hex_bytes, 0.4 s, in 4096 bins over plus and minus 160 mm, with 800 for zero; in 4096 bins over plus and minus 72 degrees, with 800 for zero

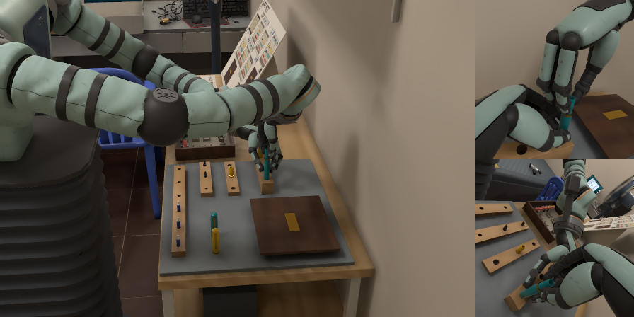R 66 552 1033, 0 100 -2, -32 2 95, 6, tips 13 29 104, 20 49 106, 6 47 105. L 63 594 1038, 7 58 -81, -100 0 -9, 8, tips 13 -28 105, 21 -49 106, 5 -48 105. Base. Camera 661, 0 48 88, 100 0 0

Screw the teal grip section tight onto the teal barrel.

80C7EF8048047FED00FFF80D86E7DD7F77D27EC7F57D77EC808803809800800800FFF80B7807DA7F38087EE80180C7ED800800800
